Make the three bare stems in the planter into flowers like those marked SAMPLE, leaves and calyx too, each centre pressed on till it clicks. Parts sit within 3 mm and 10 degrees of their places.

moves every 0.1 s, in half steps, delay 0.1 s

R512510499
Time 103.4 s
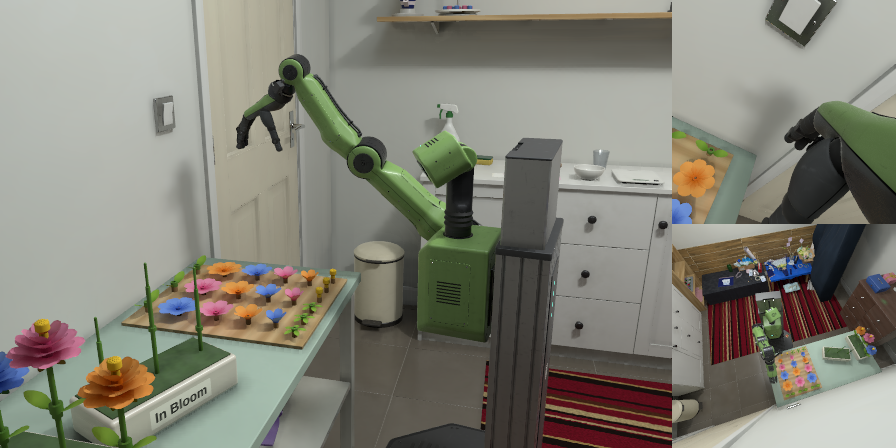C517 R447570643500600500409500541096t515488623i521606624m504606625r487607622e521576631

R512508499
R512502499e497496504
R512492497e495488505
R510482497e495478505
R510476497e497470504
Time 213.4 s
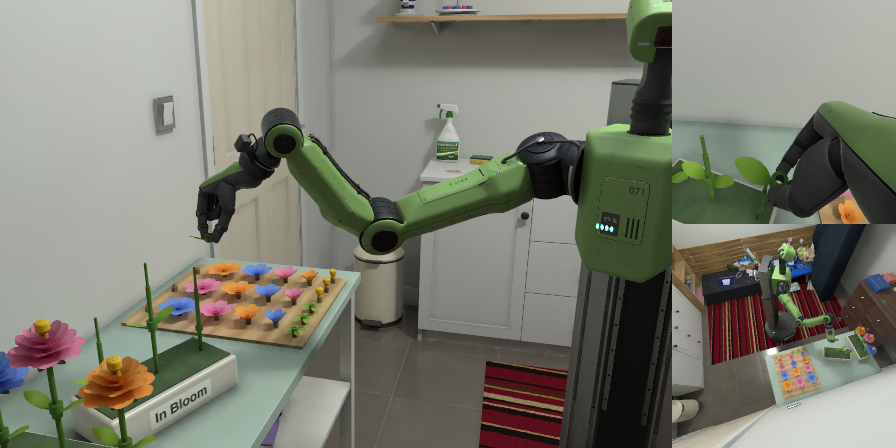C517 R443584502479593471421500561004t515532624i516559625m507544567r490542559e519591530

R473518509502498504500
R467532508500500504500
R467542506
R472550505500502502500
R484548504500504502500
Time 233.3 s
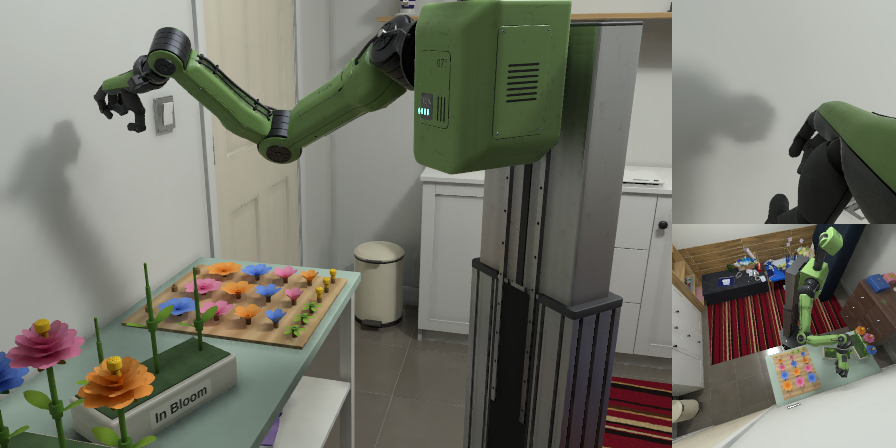C517 R389548554477590536414464536028t516517606i516577608m506543575r490540566e477554567

R517596510512476497500
R521594507511474495500
R527596507509474495500
R531596504507474493500
R538596501507474493500
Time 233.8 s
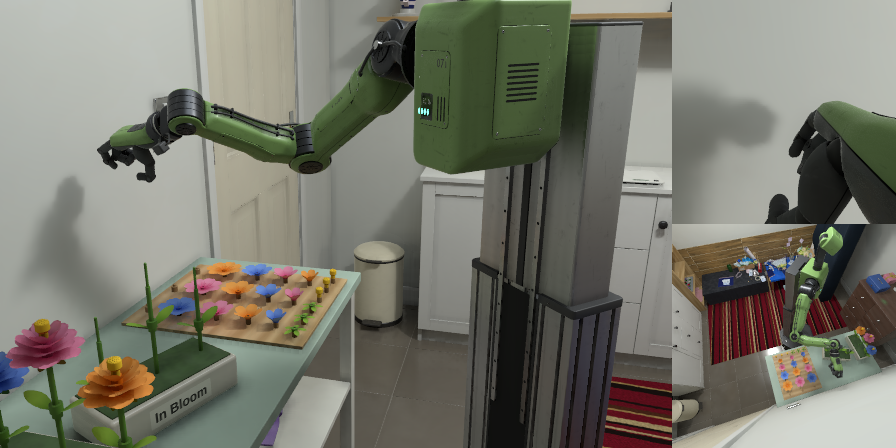C517 R392574553472587540407465512028t516517606i516577608m506543575r490540566e491561575

R542596501505474491500
R550594500503474492500
R554594497503474490500
R562592496501476490500
R568592496499476490500
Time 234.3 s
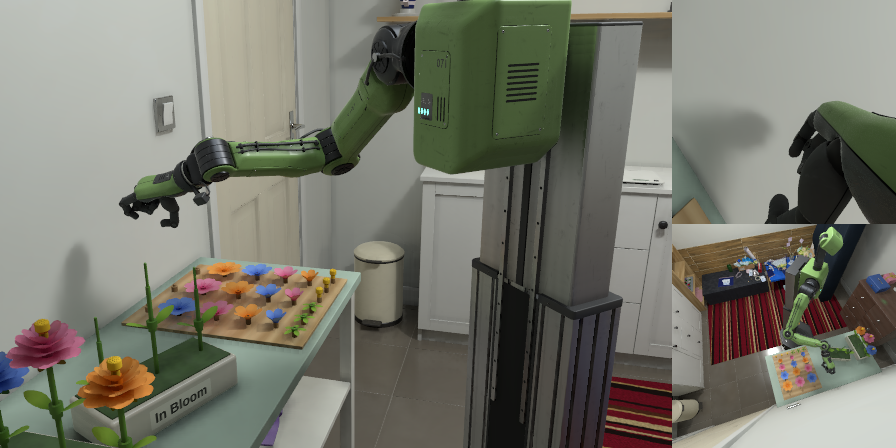C517 R402599551470588538405472488028t516517606i516577608m506543575r490540566e505562582

R576588497499478490500
R584586496499478488500
R592584497497478488500
R600580498495480489500
R607572503495480489500
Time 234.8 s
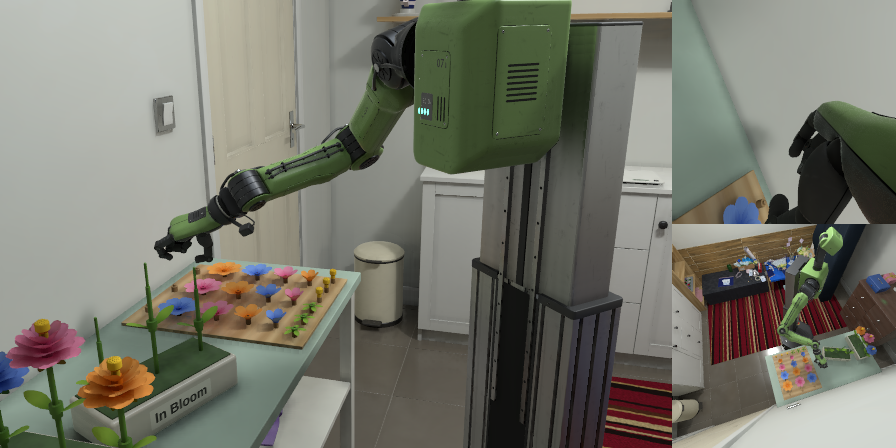C517 R420619550472591530407482469028t516517606i516577608m506543575r490540566e518560589

R615566504492480487500
R620558507492482487500
R624550509492484487500
R625540513490484485500
R627532514490484485500
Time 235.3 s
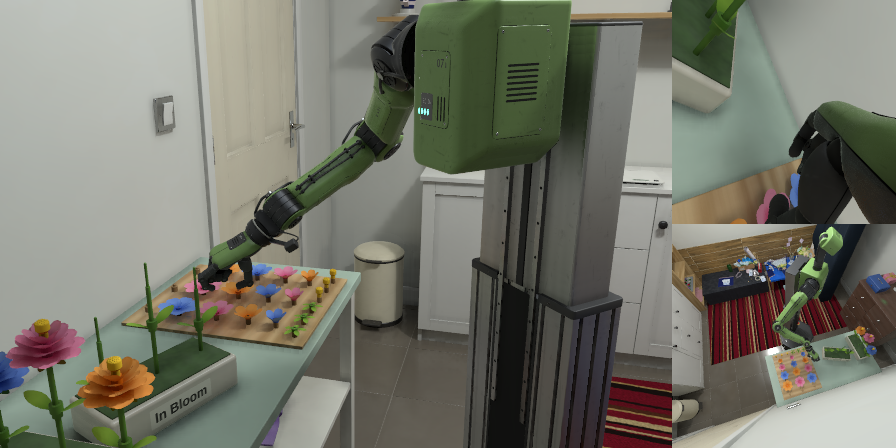C517 R440633549479595521411490456028t516517606i516577608m506543575r490540566e527557593

R621524517490484485500
R615514518490486485500
R601506520490488487500
R585500518491492489500
R563494516493494491500
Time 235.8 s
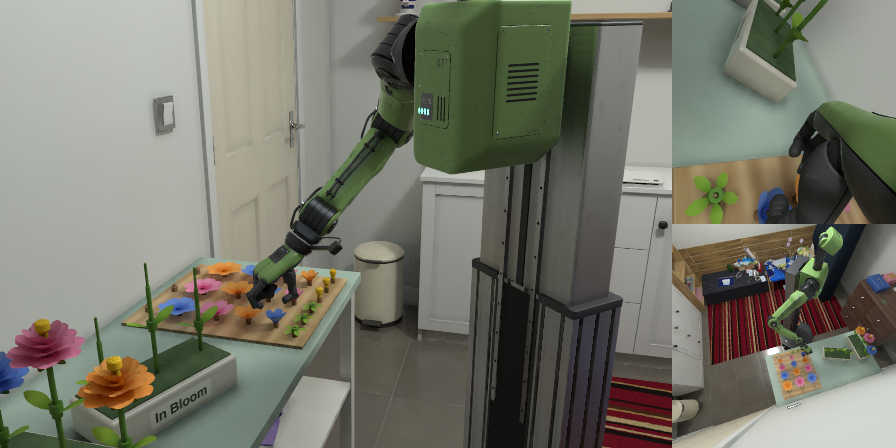C517 R467642549490599510417498444028t516517606i516577608m506543575r490540566e537548598

R546490514
R530488514
hold
R516486512500500500500
hold
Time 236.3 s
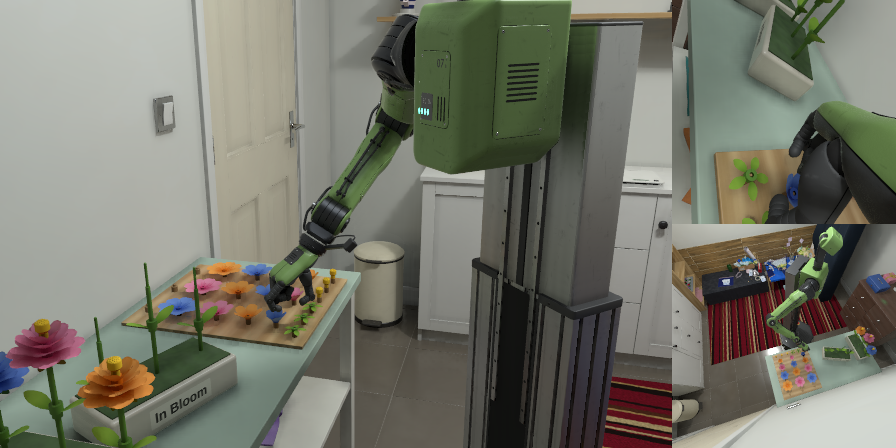C517 R473643549494600508418499443028t516517606i516577608m506543575r490540566e538546599

hold
R513490510498504502500
R513494510498508502500
R517500508500512502500
R519504506500514502500
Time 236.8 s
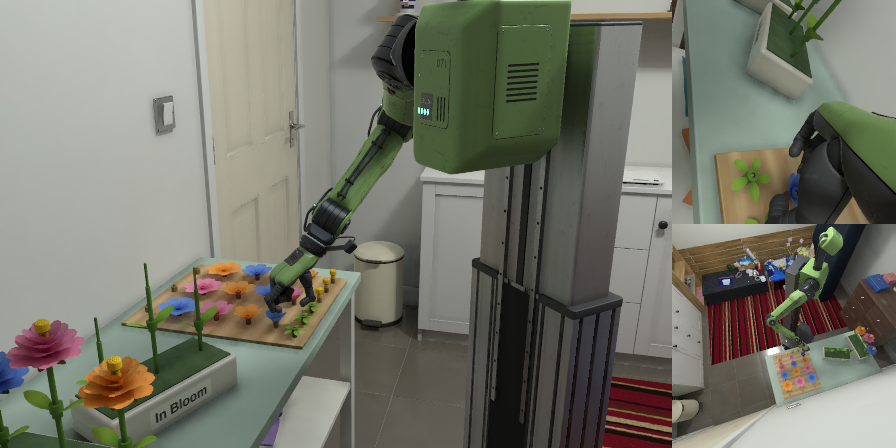C517 R473644549494600507416499445028t516517606i516577608m506543575r490540566e539548598

R520508502498516500500
R522508501498516500500
R522508499498514500500
R522508499498512500500
R521508503500510500500
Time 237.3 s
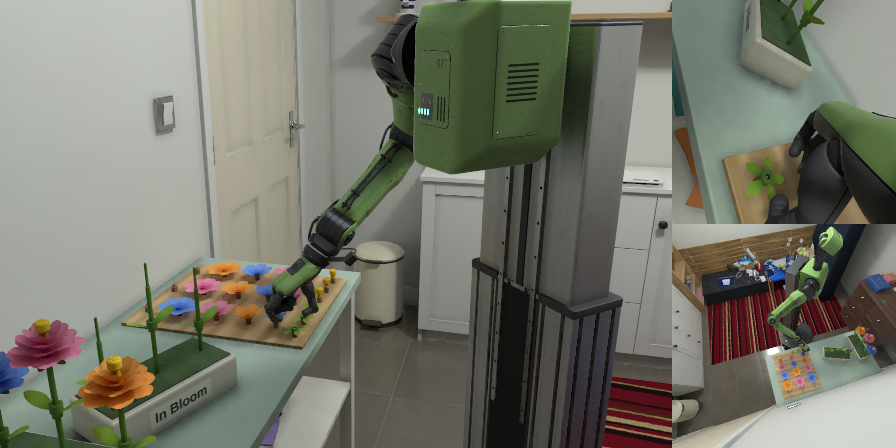C517 R474650546496600506409499458028t516517606i516577608m506543575r490540566e546557592

R521508505500508502500
R521510507500506502500
R521510507500506502500
R519510506
R519508506500504502500
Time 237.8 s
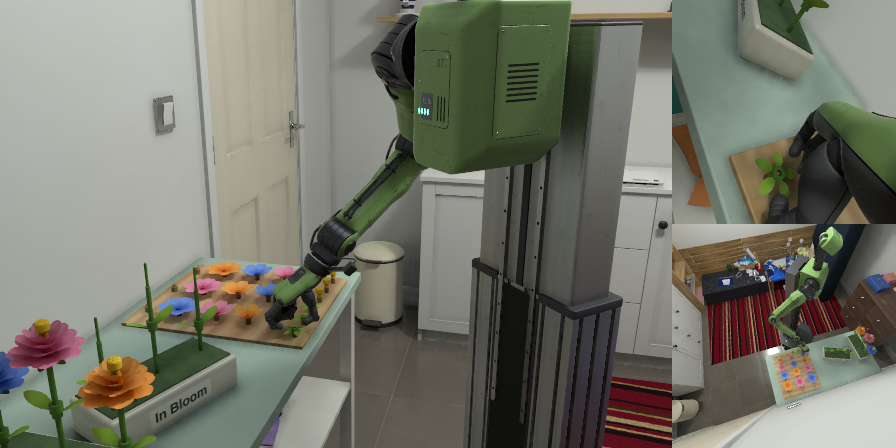C517 R474654546496600507407499462028t516517606i516577608m506543575r490540566e549562587

R521502505
hold
hold
Rt501505500i501495500
hold
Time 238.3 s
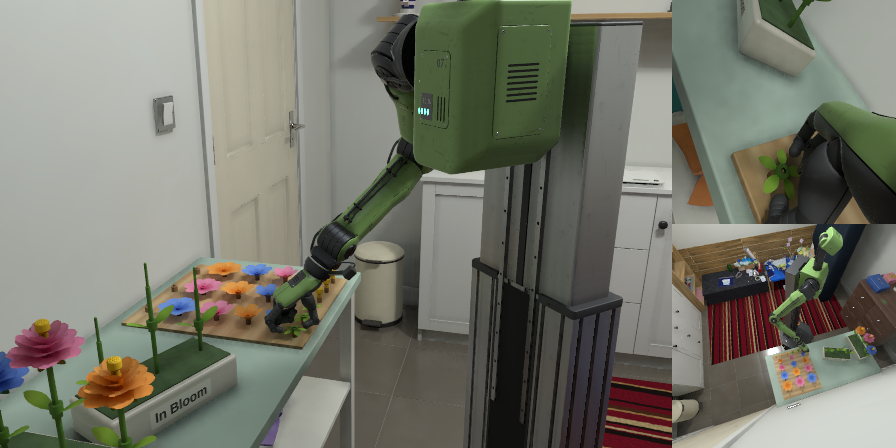C517 R474655546497600507407499463026t516518606i516576608m506543575r490540566e549563587

Ri501495500
Rt500502500i500496500
hold
Rt500499500
Rt500500499i500497499m500500499
Rt500502500i500500501
Rt500501500i500498500
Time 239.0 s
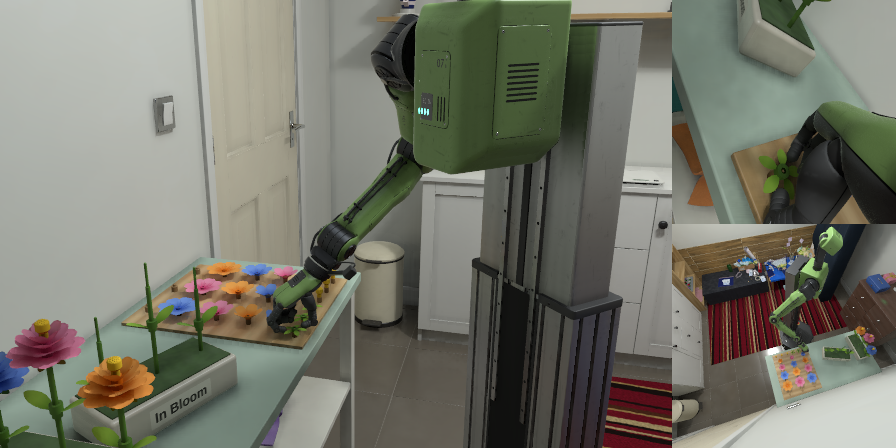C517 R474655546497600507407499463018t517522606i517568607m506543574r490540566e549563587

Rt500501500i500501500
Ri500499499
Rt500503499i500497499m500500499r500500499
Rt500503500i500498500m500500501r500500501
Rt500501500m500500501r500500501
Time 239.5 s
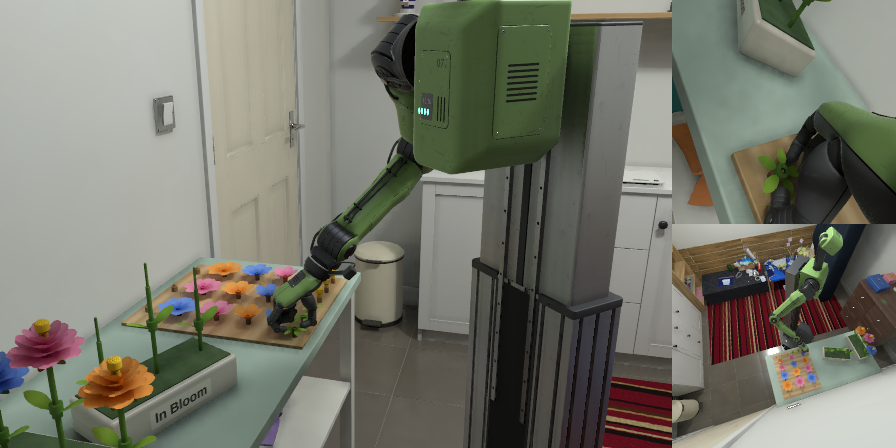C517 R474655546497600507407499463015t517525606i517567607m506543573r490540565e549563587

Rt501503500i501497499m500500498r500501498
Ri500498500r500500497
Rt500502500m500500497
Ri500498500m500500497r500500497
Rt500502500
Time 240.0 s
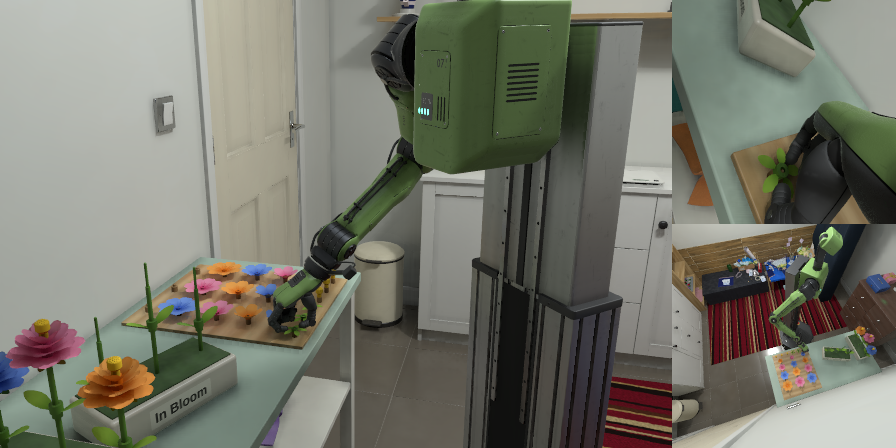C517 R474655546497600507407499463012t517527606i517566607m506543571r490540563e549563587

Rm500501498r500501498
hold
Ri501497499
R521492505t501502499m500500499
R521486505t501503499i501496499r500500499
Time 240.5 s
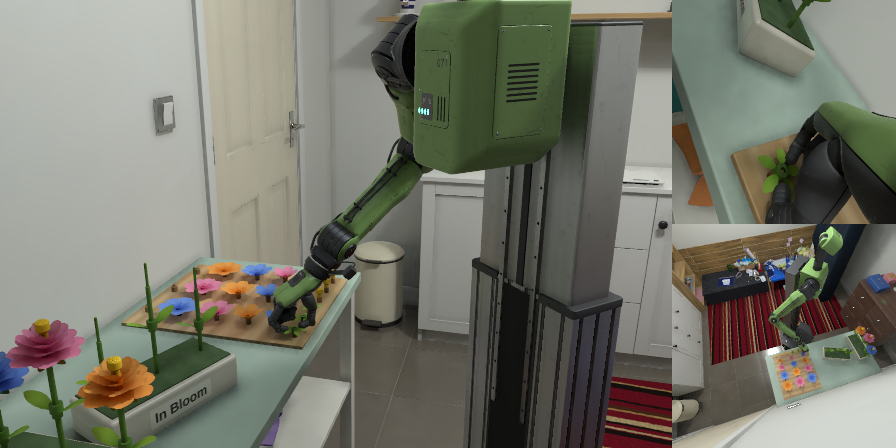C517 R474655546497600507407499463012t517528606i518565607m506544568r490541561e549563587

R519480506500498502500i500497499m500500499
R521476507500496502500
R522472511500494502500
R520466514500492502500i500498500
R516458514500488502500
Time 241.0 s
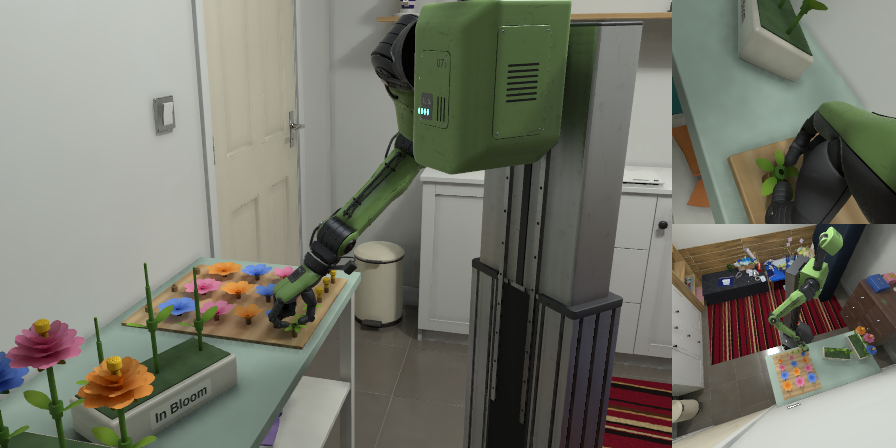C517 R474652547496600507408499460010t517529606i518564607m506544567r490541560e547558591

R514450512500484502500
R505450511500492500500
R489458509500508500500
R477470509500522502500
R473482509500532502500
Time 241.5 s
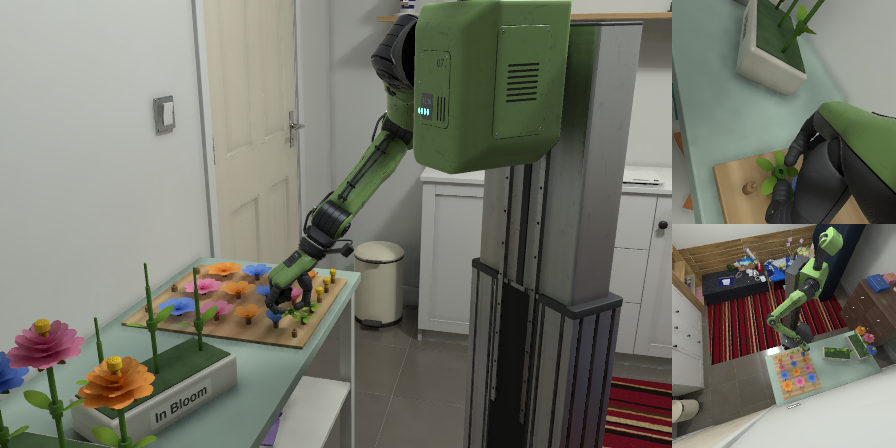C517 R471644547496600506411500455009t518530606i518564608m506544567r490541560e540551596

R477490511500536502500
R479492511500538502500
R481492508500536502500
R483494506500536502500
R480496504500536502500
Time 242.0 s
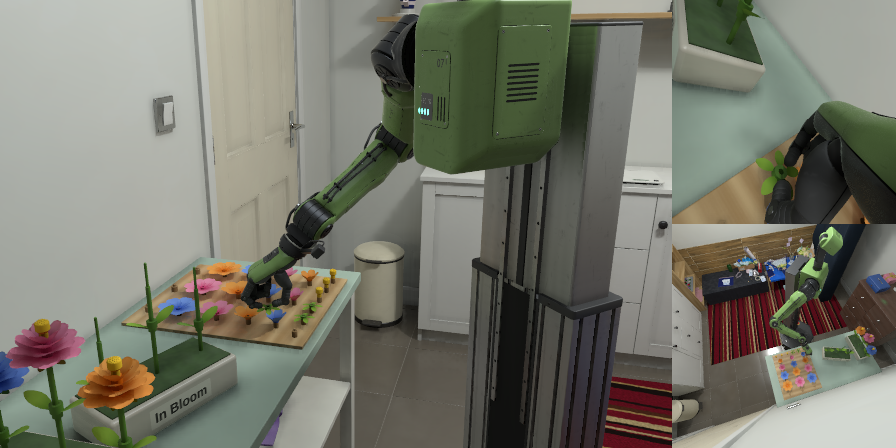C517 R459642547498600507401500484009t518530606i518564608m506544567r490541560e537558592

R478496501502538500500
R475494495502536500500
R470490490500536500500
R464484484500534500500
R457476479500530500500
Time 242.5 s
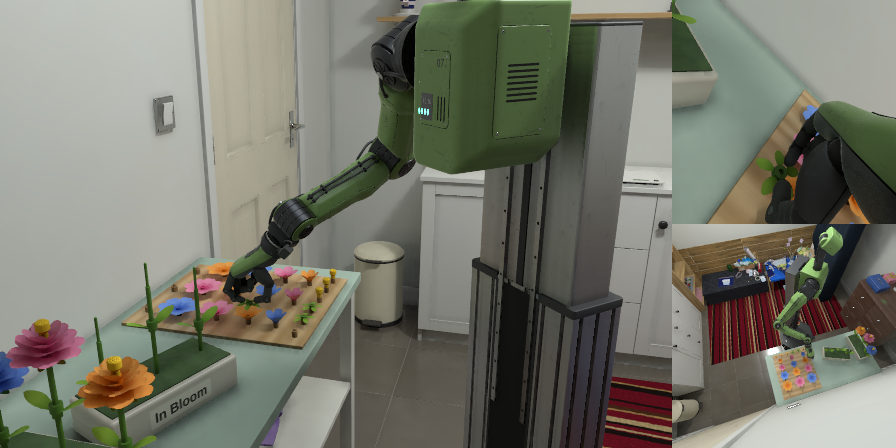C517 R449638547502600507402500519009t518530606i518564608m506544567r490541560e532569583

R452468468500522500500
R442458455500514500500
R437448445
R436442439500496500500
R440438437500490500500
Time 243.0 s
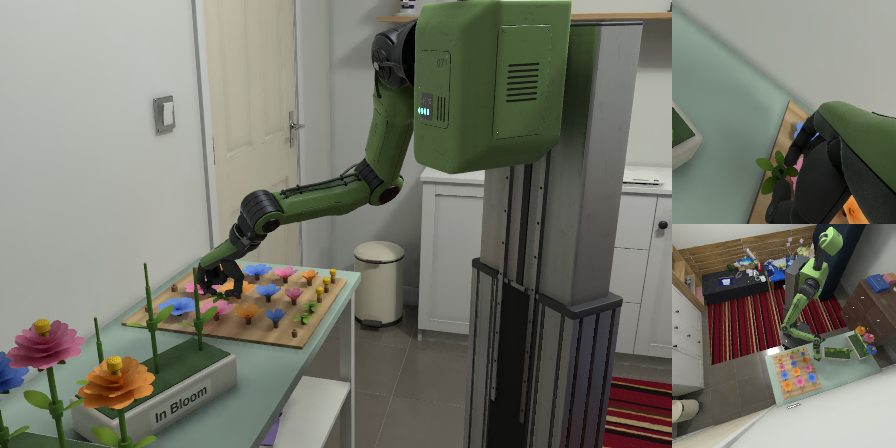C517 R436630537503600507406501533009t518530606i518564608m506544567r490541560e522578571

R442434439500486502500
R446430438500484502500
R450428438500482500500
R456426441500482500500
R463426444498482500500
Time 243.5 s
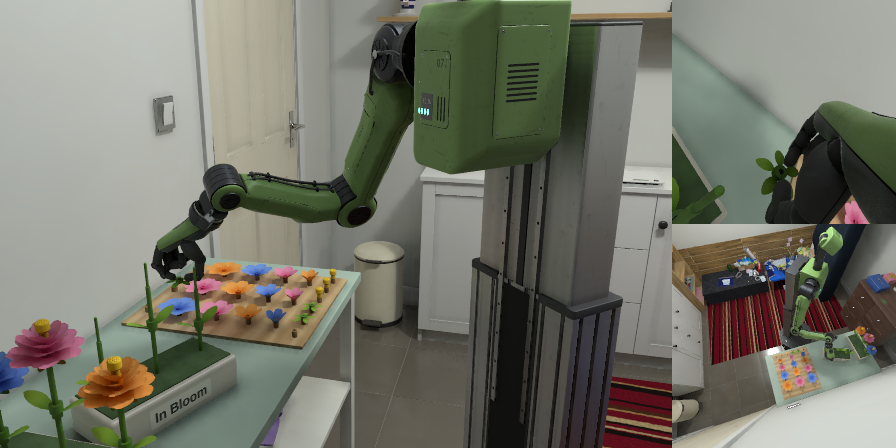C517 R420611518502600507402500520009t518530606i518564608m506544567r490541560e504584549

R470430451498484502500
R477438461498484500500
R485456476500488500500
R493478493
hold
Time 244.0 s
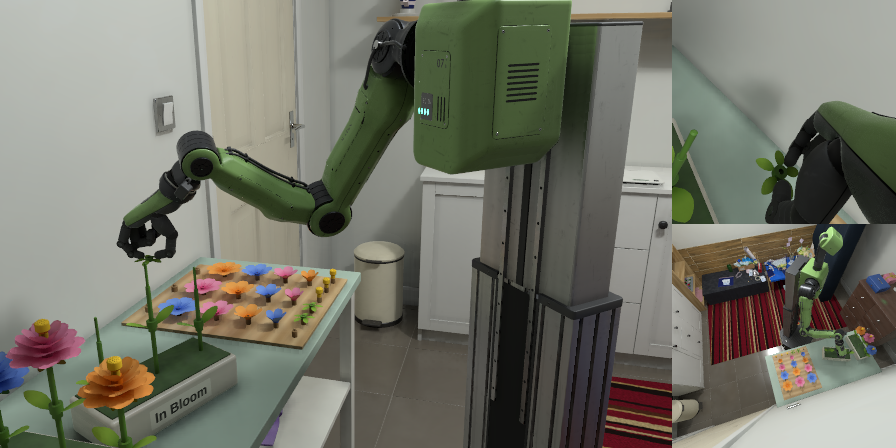C517 R413597505501600507400500508009t518530606i518564608m506544567r490541560e495583538

hold
hold
hold
hold
R503496512
R504494514
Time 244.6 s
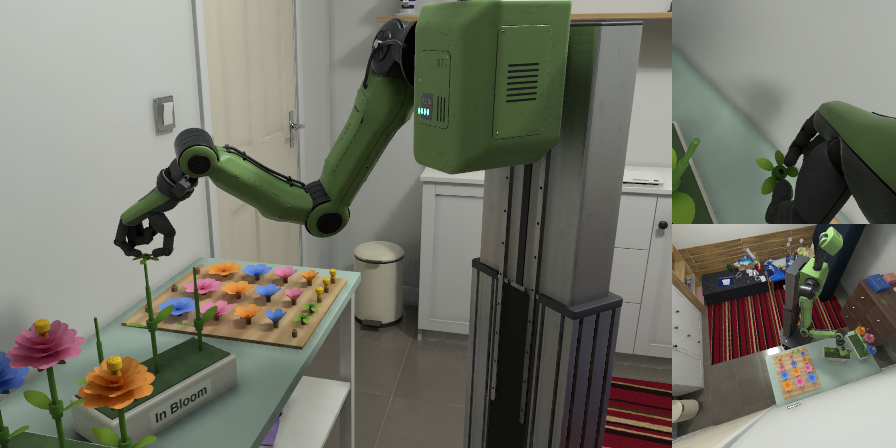C517 R413597505501600507400500508009t518530606i518564608m506544567r490541560e495583538

R504492516
R504494514500500500500
hold
hold
R499488504500498500500
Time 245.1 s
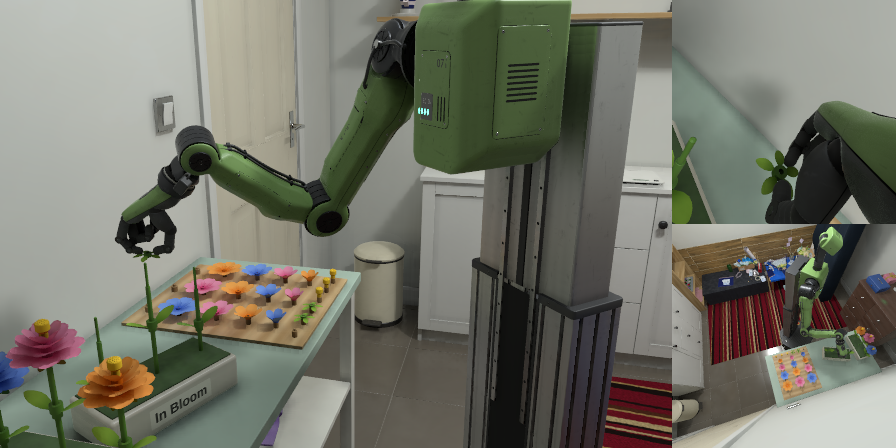C517 R413596506500600508400500508009t518530606i518564608m506544567r490541560e495582539

R496482499500496500500
R498484500
hold
hold
hold
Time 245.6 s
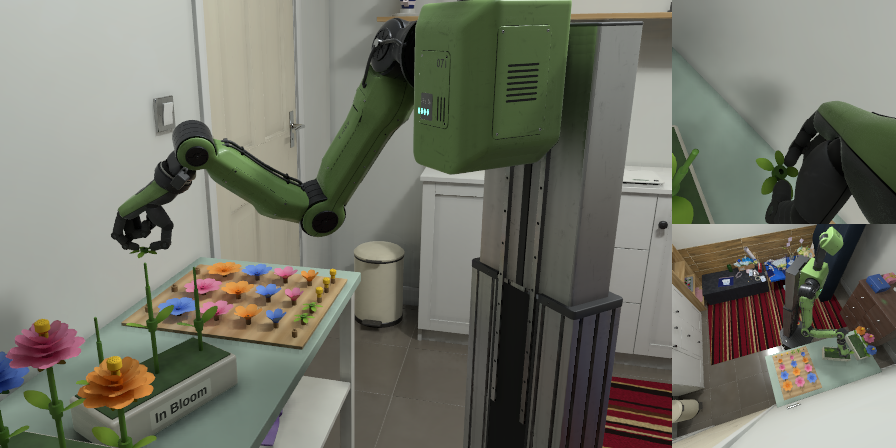C517 R413593504500600508400500506009t518530606i518564608m506544567r490541560e493582537

hold
R502496502498498500500
R505490493
R508482483496496500500
R509478477494494501500
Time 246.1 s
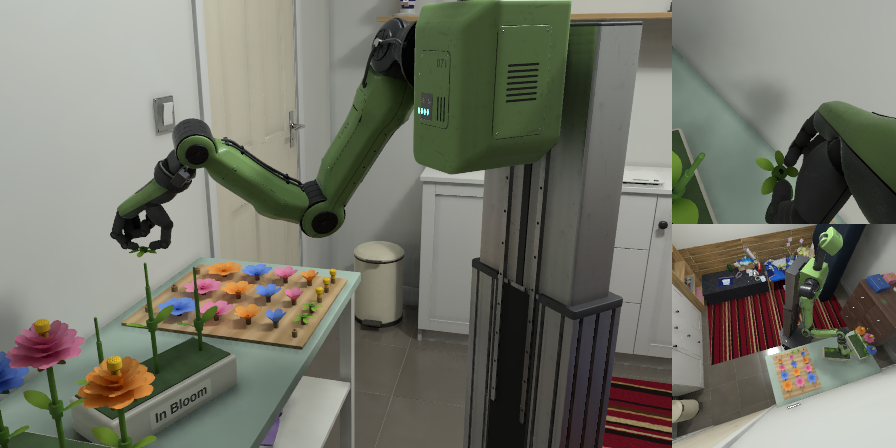C517 R413592502500600507400500505009t518530606i518564608m506544567r490541560e493582536

R511476472494492501500
R511474472494492501500
R509480479494494501500
R506486487496496500500
R506492497
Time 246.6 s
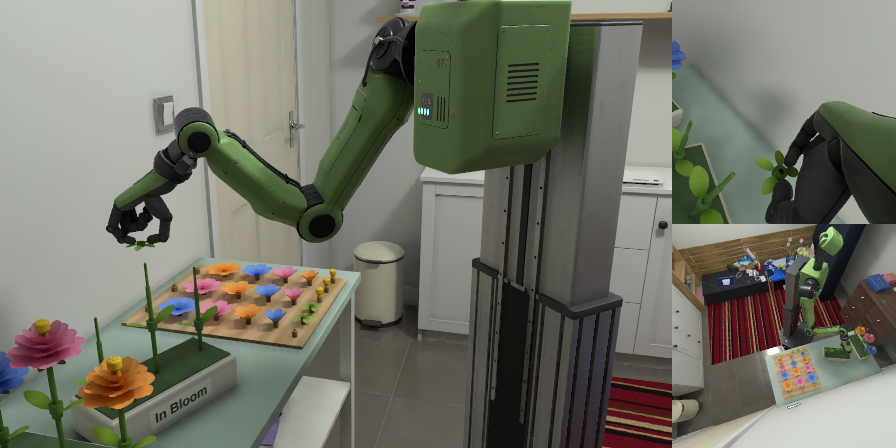C517 R415586494499600502400499499009t518530606i518564608m506544567r490541560e491582528

hold
hold
R501500508
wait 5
R501500508 B497500497
B488500487
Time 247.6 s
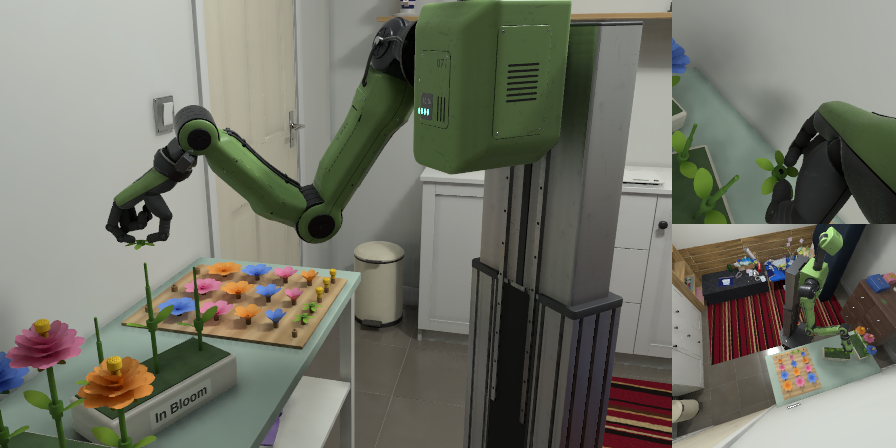C517 R415586493499600502400499499009t518530606i518564608m506544567r490541560e491582528

B475501472
R508496515 B462501456
B451502444
B441503435
B435504427
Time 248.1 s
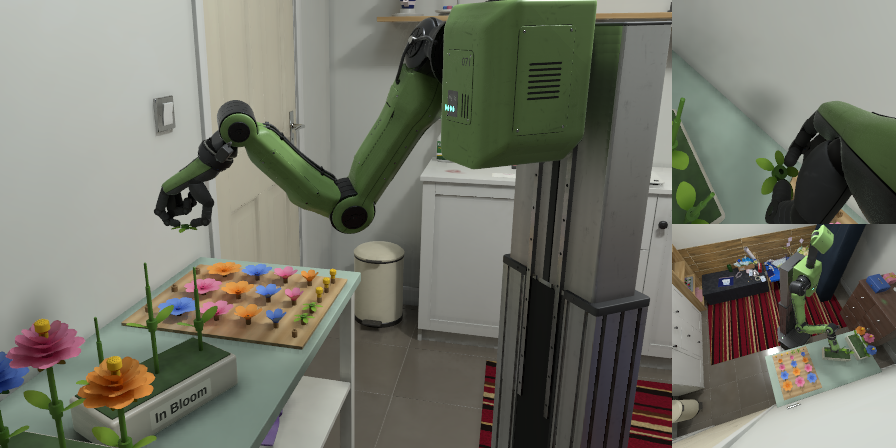C517 R436586527500600502401500515009t518530606i518564608m506544567r490541560e517582548

B431504428
R510498470 B433505424
B436504429
B444503438
B453502448
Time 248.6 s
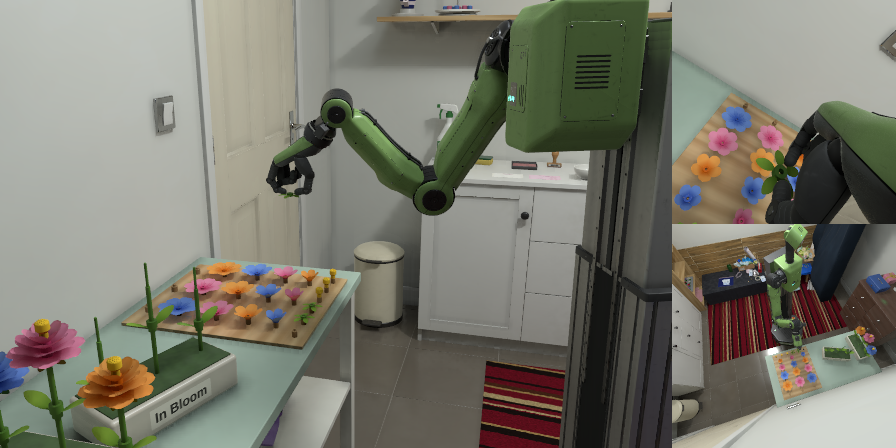C517 R478585574500600500407500537009t518530606i518564608m506544567r490541560e556582567

B463502459
R458526469 B478501474
R460528505 B492501491
R481522523 B500501504
B501501514
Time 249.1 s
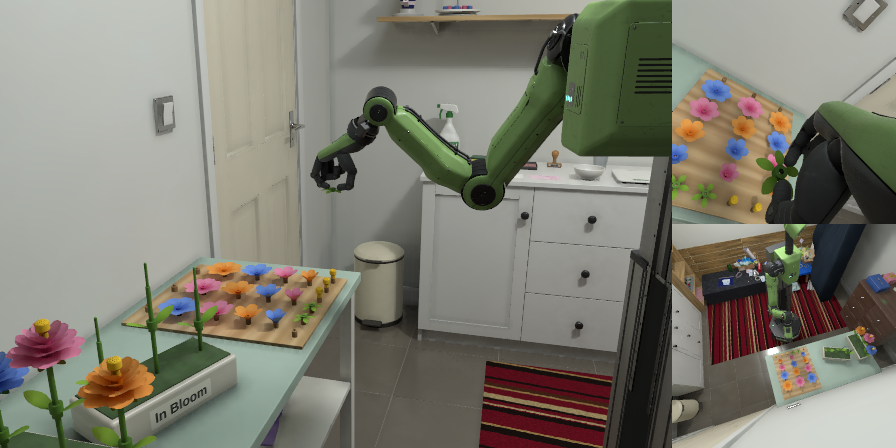C517 R495586581501600501411500546009t518530606i518564608m506544567r490541560e577581573

B501501524
B500501534
B500501543
R495506505 B500501551
B500501558
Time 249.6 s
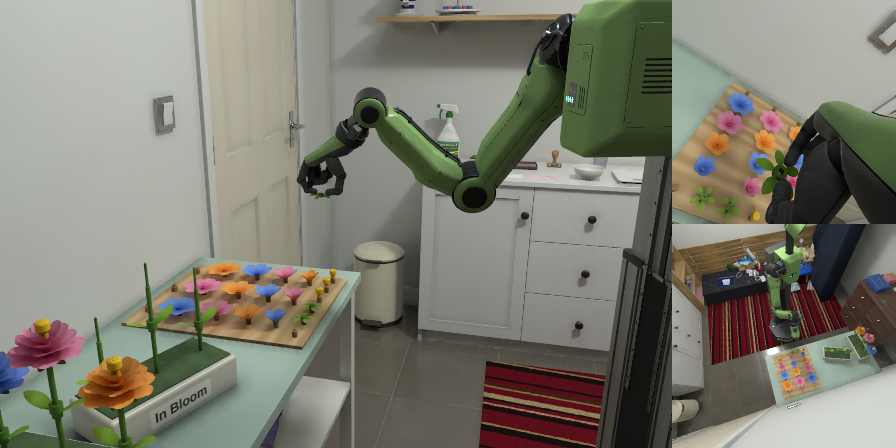C517 R487584562500600502406499535009t518530606i518564608m506544567r490541560e568581566

R502510498 B500501564
B500501570
B500501576
R498512500500500500500 B500501580
B500501584
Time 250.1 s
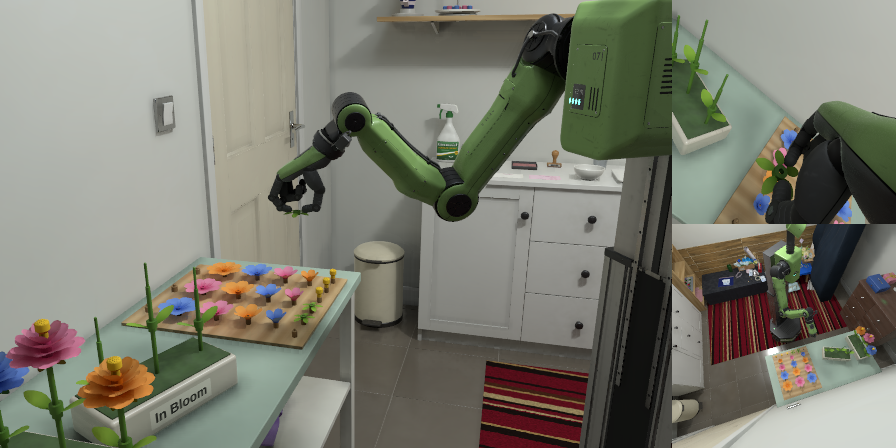C517 R478585524500600501400499510009t518530606i518564608m506544567r490541560e555581548

B499501585
B499501587
B499501588
B500501587
B500501585
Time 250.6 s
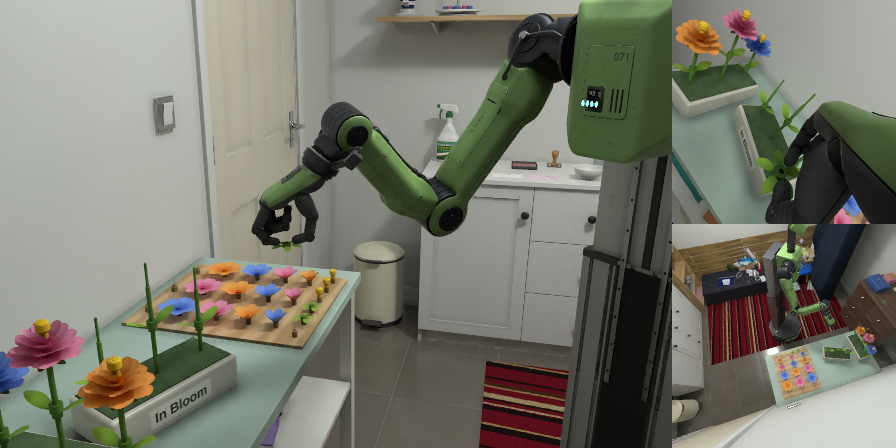C517 R478585481499600501402499482009t518530606i518564608m506544567r490541560e547581528

B500501581
B499501576
B499501571
B499501566
B499501559
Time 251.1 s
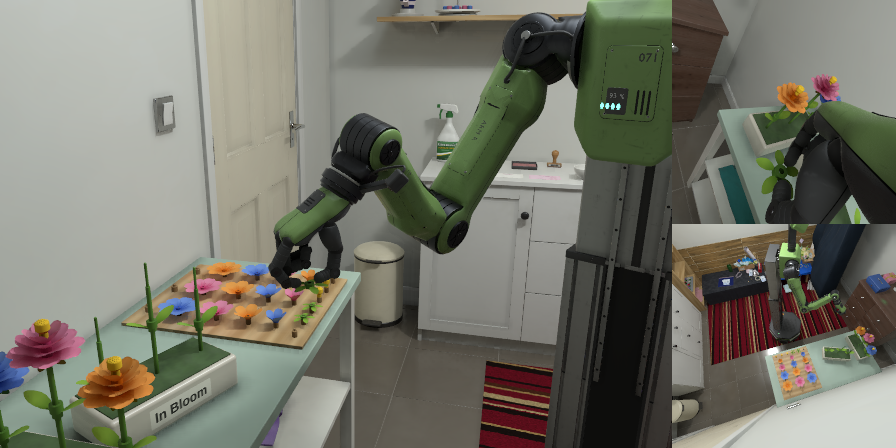C517 R492585438499600501411499454009t518530606i518564608m506544567r490541560e544581500

R500510500 B499501551
B499501543
B499501534
B500501525
R500510502 B500501516
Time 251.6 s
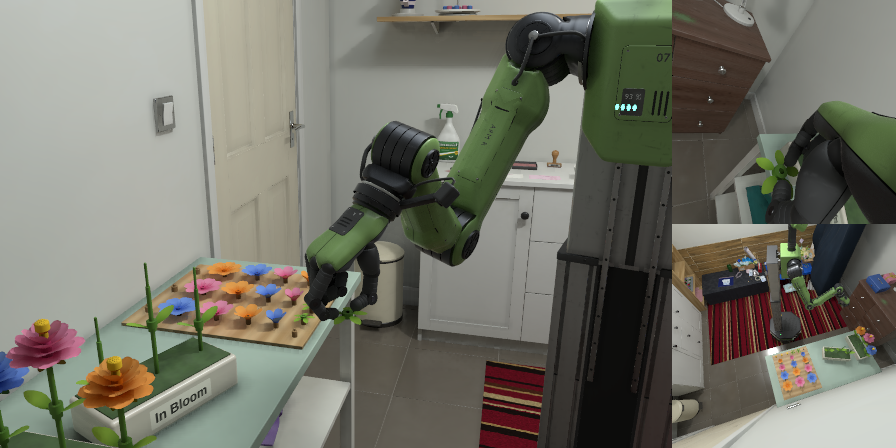C517 R502585420499600501418499442009t518530606i518564608m506544567r490541560e545581489

R498510502 B500501505
B505501493
B515501482
B526500466
B536499449
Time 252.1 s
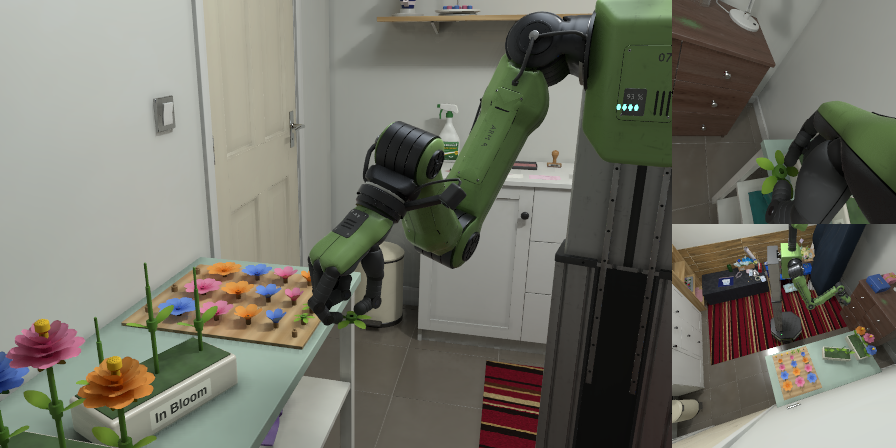C517 R500584416498600501418499443009t518530606i518564608m506544567r490541560e542581484

R496514497 B545498435
R496512502500500500500 B554496426
B560495418
B566494414
B570493411
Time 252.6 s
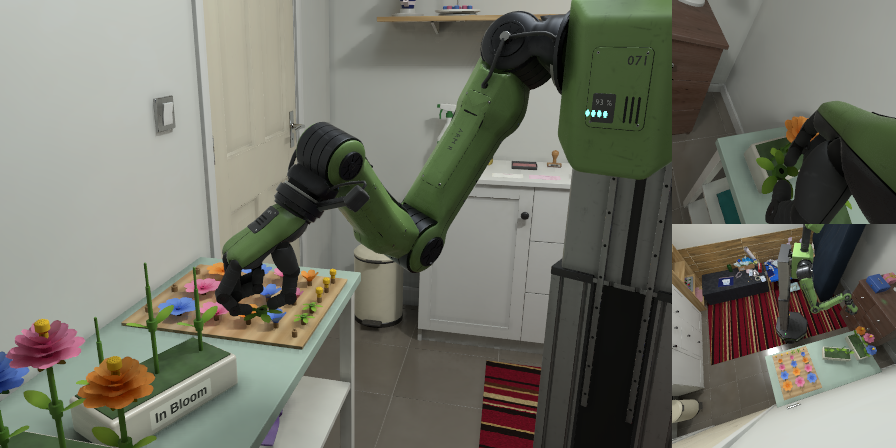C517 R467584425498600501407499463009t518530606i518564608m506544567r490541560e525581482

R498510500 B573492409
B573492410
B572492415
B569493418
B564493426
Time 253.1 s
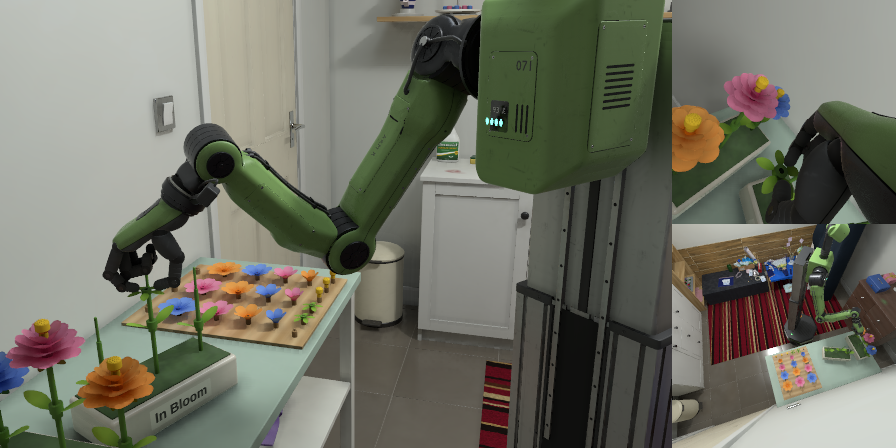C517 R424588453501600501400501493009t518530606i518564608m506544567r490541560e502582487

B558494435
B550495445
R513500460 B542496457
R498508470 B533497468
R494506497 B523497481
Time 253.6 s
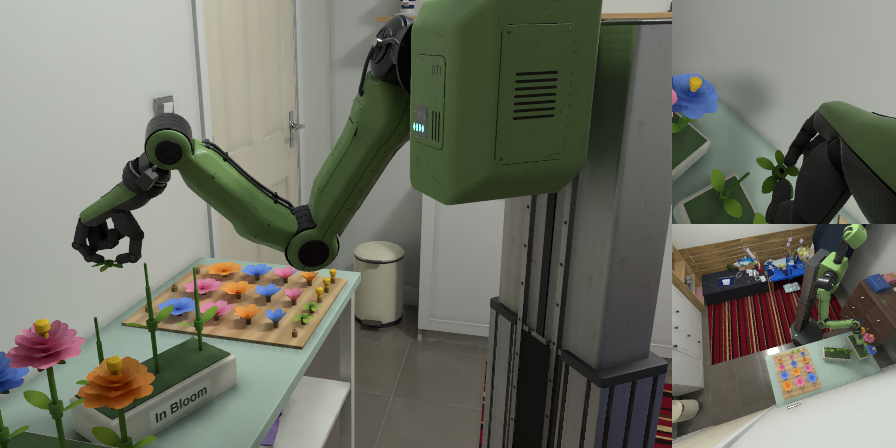C517 R409585466499600503401499512009t518530606i518564608m506544567r490541560e488582492

B511497491
R505500522
hold
R509494493
hold
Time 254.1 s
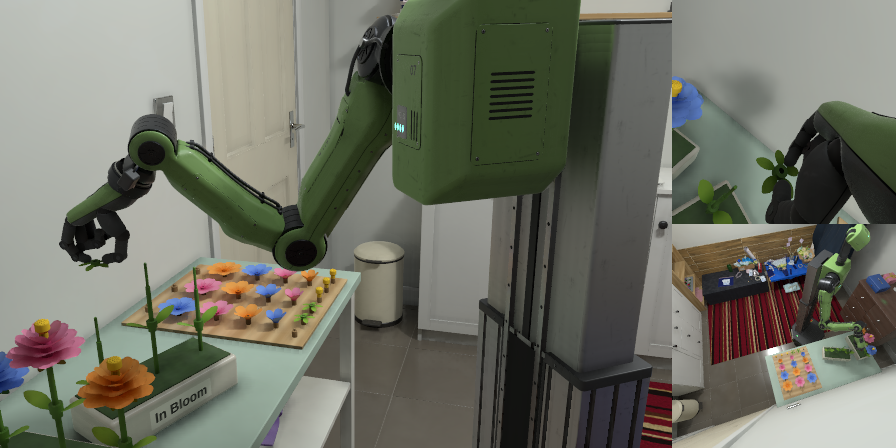C517 R406586469499600501401499514009t518530606i518564608m506544567r490541560e486582491

hold
hold
hold
hold
hold
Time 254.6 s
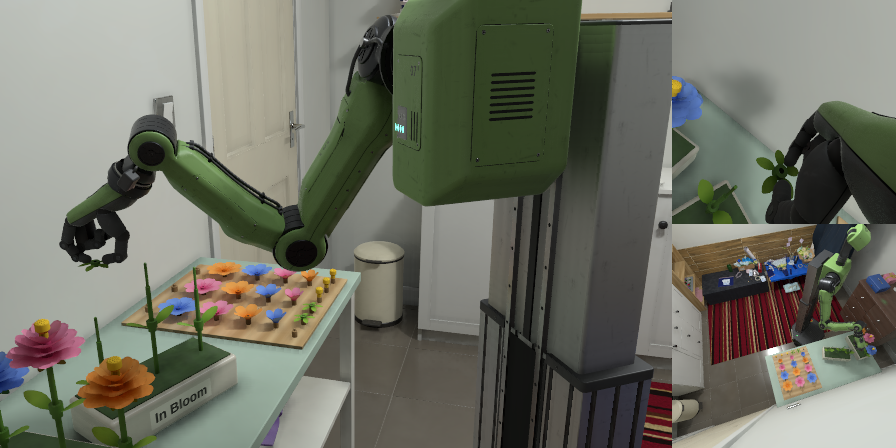C517 R406586469499600502401499514009t518530606i518564608m506544567r490541560e486582492

hold
R501506512500498500500 B500500500
R501514512502496502500
R500524504502494502500
R500534496500492502500
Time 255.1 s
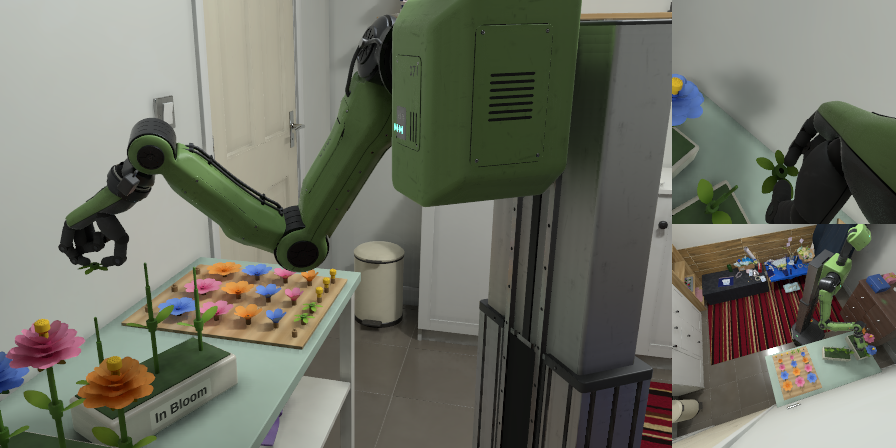C517 R405588469499600503401498512009t518530606i518564608m506544567r490541560e487583492

R501546492500490500500
R501554492500490500500
R501552494498492502500
R504546498498494502500
R504532501
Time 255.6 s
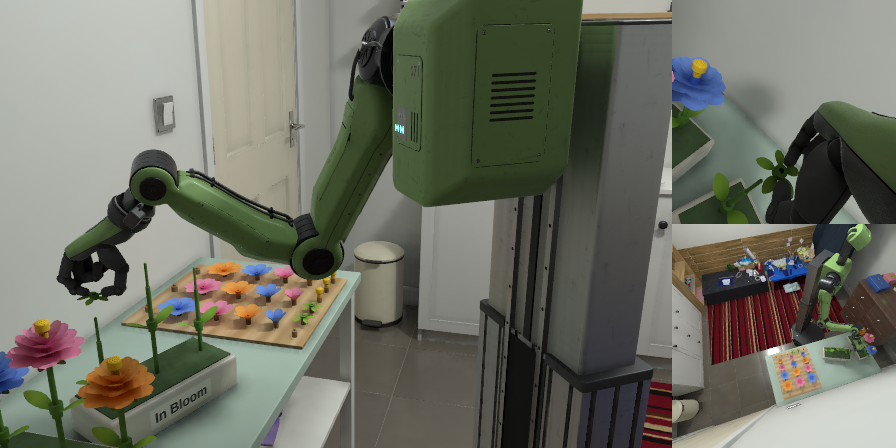C517 R404600466498600502400498505009t518530606i518564608m506544567r490541560e493586491

R503520506500498500500
R503510506
hold
R503500506
hold
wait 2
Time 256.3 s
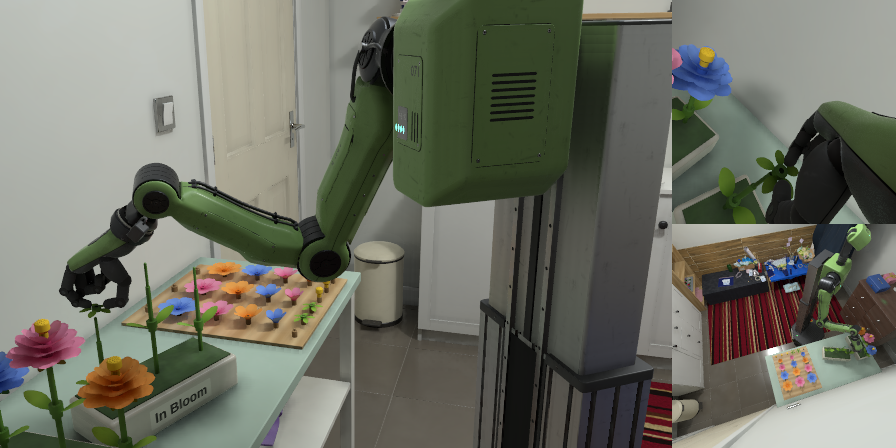C517 R405604466498600502400498504009t518530606i518564608m506544567r490541560e495587491

R502500504
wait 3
R500502502500498500500
R500506500
R498508500500498500500
R500510504
R501508506
R501508508
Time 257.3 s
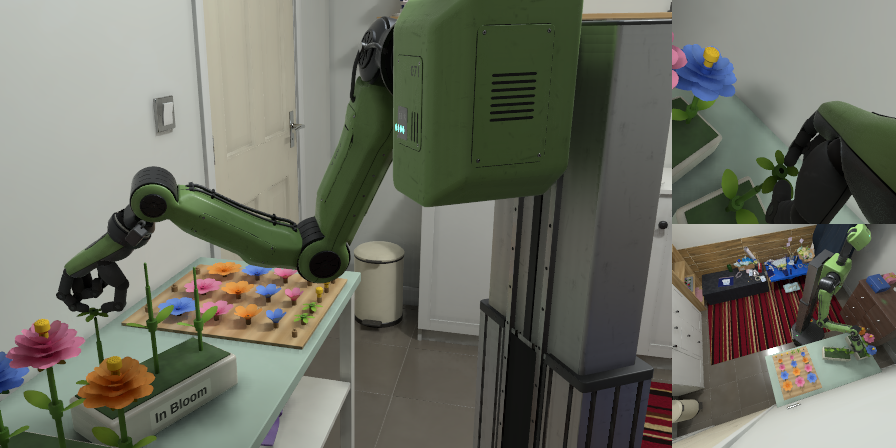C517 R404605465498600502400498502009t518530606i518564608m506544567r490541560e495587490

R501508508
R501508506
R503506506
hold
hold
